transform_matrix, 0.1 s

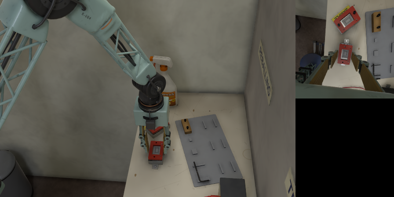R 504 518 54, 0 0 -100, 100 4 0, 62. Camera 691 -274 1059, -18 72 -67, 98 16 -9
matrix: -0.036 0.999 -0.001 0.504 0.999 0.036 0.002 0.518 0.002 -0.001 -1.000 0.054; gripper: 0.062

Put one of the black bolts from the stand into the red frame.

matrix: -0.036 0.999 -0.001 0.504 0.999 0.036 0.002 0.518 0.002 -0.001 -1.000 0.058
